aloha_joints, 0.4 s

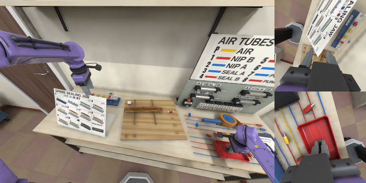R joints 148 124 28 103 10 111 -115, 329 -589 31, -7 -23 -97, -96 26 0, 11. L joints 161 9 -1 94 13 -78 120, 510 300 347, 0 0 -100, 99 14 0, 46. Torso joints 807. Base. Camera 133 3 707, 72 3 -69, 5 -100 0
[2.807, 0.155, -0.022, 1.646, 0.234, -1.370, 2.092, 0.49, 2.581, 2.172, 0.483, 1.805, 0.177, 1.943, -1.999, 0.12, 0.807, 0.000, 0.000, 0.000]

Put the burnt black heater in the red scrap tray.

[2.807, 0.155, -0.022, 1.645, 0.235, -1.370, 2.092, 0.49, 2.591, 2.183, 0.464, 1.793, 0.175, 1.918, -1.989, 0.08, 0.807, 0.000, 0.000, 0.000]
